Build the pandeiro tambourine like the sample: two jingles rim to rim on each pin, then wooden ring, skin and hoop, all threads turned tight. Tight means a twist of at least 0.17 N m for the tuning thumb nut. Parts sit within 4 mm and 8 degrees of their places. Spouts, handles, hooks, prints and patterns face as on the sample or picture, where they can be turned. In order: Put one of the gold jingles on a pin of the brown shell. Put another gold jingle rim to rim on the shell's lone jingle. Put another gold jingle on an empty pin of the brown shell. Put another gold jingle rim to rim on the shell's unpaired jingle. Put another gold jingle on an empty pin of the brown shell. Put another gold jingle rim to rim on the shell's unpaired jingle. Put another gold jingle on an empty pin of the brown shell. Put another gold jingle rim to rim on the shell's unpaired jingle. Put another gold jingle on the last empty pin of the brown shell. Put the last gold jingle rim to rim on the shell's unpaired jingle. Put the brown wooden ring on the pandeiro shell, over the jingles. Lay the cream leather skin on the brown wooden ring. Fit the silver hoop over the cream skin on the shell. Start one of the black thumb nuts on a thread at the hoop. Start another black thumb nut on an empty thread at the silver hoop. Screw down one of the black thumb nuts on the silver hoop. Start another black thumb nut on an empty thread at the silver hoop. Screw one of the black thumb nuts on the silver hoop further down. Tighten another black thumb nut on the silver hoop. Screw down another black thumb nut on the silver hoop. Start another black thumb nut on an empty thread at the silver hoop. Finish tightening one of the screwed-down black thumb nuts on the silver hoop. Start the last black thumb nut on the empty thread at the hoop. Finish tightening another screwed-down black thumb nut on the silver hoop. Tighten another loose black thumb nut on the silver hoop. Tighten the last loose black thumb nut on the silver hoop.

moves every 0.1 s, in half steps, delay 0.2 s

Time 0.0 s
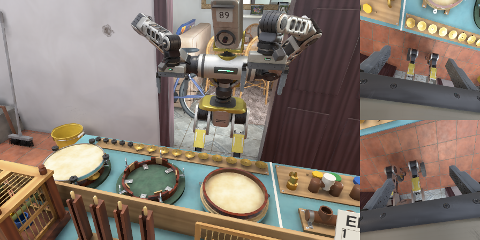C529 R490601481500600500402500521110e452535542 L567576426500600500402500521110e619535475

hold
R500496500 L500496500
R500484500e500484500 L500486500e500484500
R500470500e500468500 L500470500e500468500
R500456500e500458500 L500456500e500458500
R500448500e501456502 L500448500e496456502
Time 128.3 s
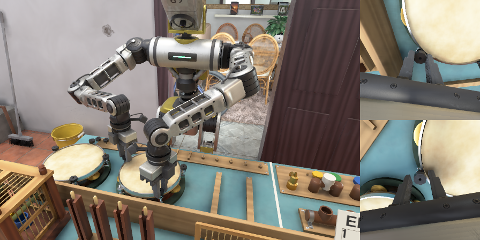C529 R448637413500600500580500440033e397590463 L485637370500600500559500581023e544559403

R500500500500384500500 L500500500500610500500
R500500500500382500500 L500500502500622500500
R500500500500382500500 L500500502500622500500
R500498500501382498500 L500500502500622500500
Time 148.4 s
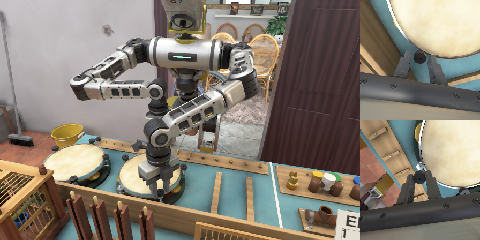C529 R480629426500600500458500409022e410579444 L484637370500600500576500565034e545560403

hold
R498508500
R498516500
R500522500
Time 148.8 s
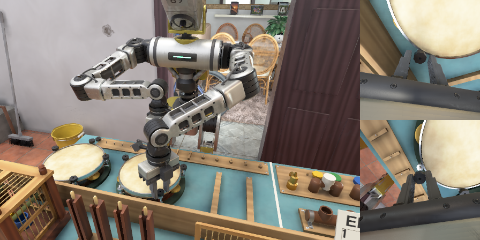C529 R480629426500600500458500409022e410579444 L485637370500600500576500565034e545560403

R500524500
R500522500
R500518500
R500516500
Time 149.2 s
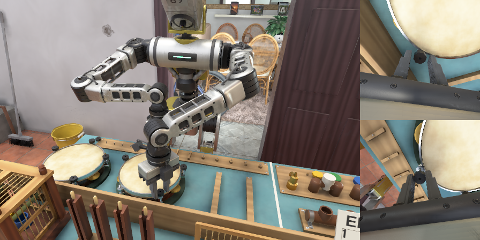C529 R480633426500600500458500409022e410581445 L485637370500600500576500565034e545560403

R500514500
hold
R500502500500508500500
R500500500500550500500
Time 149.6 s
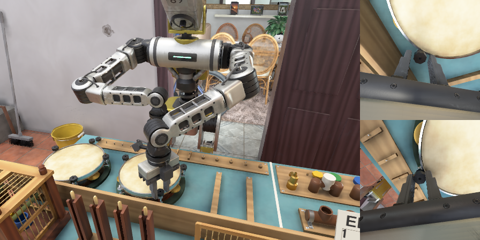C529 R480637426500600500458500409022e410582446 L485637370500600500576500565034e545560403

R500502500500594500500 L500500500500500500467
R500502500500616500500
R500502500500620500500e507532513
R500502500500622500500
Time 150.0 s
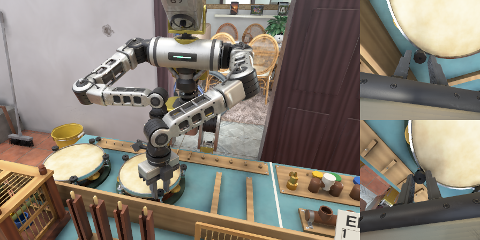C529 R480637426500600500429500429022e411584446 L485637370500600500576500565030e545560403

R500502500500622500500 L500500500500508500500
R500502500500622500500 L500500500500548500500
R500502500500622500500e503512503 L500500500500592500500
R500502500500622500500e500500500 L500500502500614500500
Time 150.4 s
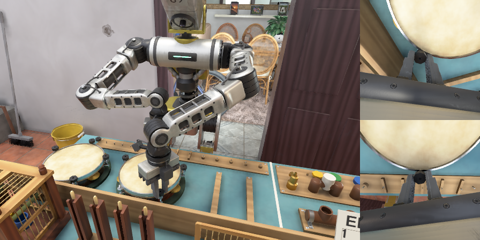C529 R480637426500600500400500510022e412591449 L484637370500600500577500564023e545560403

R500502500500620500500e500498500 L500500502500618500500
R500502500500622500500e500500500 L500500502500618500500
R500502500500622500500e500500500 L500500502500618500500
R500502500500622500500e500500500 L502500501500620500500
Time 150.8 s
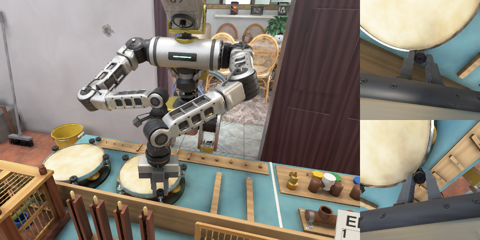C529 R480637426500600500444500583022e413592449 L484637370500600500600500494023e545561403

R500502500500622500500e500500500 L502500501500620500500
R500502500500622500500e500502500 L502500501500618500500
R500502500500620500500e500500500 L502500501500618500500
R500502500500620500500e500502502 L504500499500620500500
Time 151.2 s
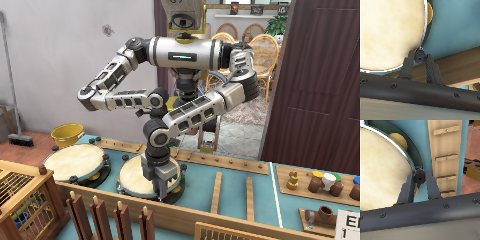C529 R480637426500600500530500595022e413592449 L484637370500600500560500420023e545562403

R500502500500622500500e500500502 L504500499500620500500
R500502500500622500500e500500500 L504500499500618498500
R500502500500622500500e500500500 L504500499500618498500
R500502500500622500500e500502500 L504500499500620498500
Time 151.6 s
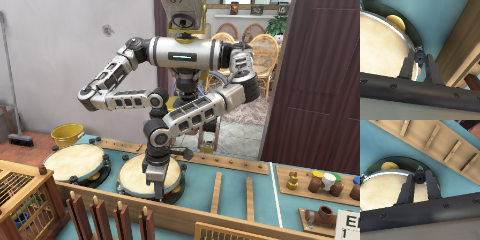C529 R480637426500600500593500538022e413592449 L484638371500600500478500402023e545563403

R500502500500622500500e500500500 L503500497500620500500
R500502500500622500500e500500500 L503500497500620500500
R500502500500622500500e500502502 L503500497500618500500
R500502500500622500500 L501500498498618500500
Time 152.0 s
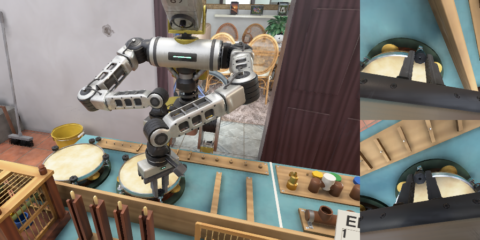C529 R480637426500600500588500452022e412592449 L484638371500600500411500454023e546564403

R500502500500612500500 L501500498498612500500
R500502500500572500500 L501500498498574499500
R500502500500528500500 L501500498500530498500
hold
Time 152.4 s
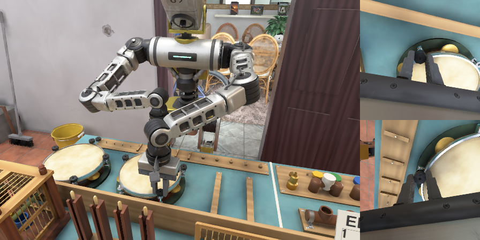C529 R480637426500600500520500402022e413595451 L484638371499600500406500535023e546564403

hold
R500502500500500500514 L502500500500500500512
hold
L500500500
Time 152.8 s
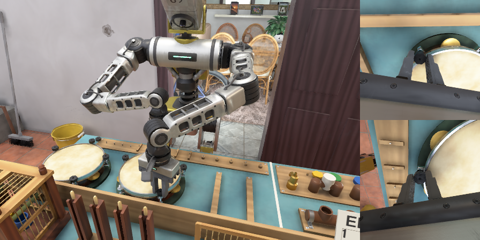C529 R480637426500600500508500400022e414596451 L484638371500600500411500546024e546564403

hold
R500496500 L498498500
R500486500 L500488500
R495478503500494500500 L500476502500494500500
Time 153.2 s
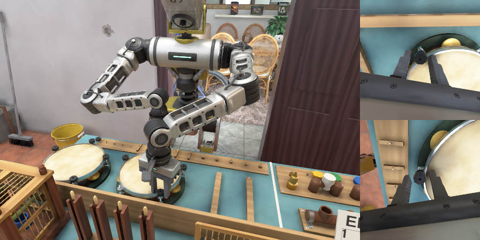C529 R480637426500600500507500400036e414596451 L484638370500600500411500546036e546564403

R472474513500474500500 L504470507500458500500
R444478524500452500500 L508472515500418500500
R422488536500434500500 L512478522500396500500
R410496543500422500500 L517486527500388500500
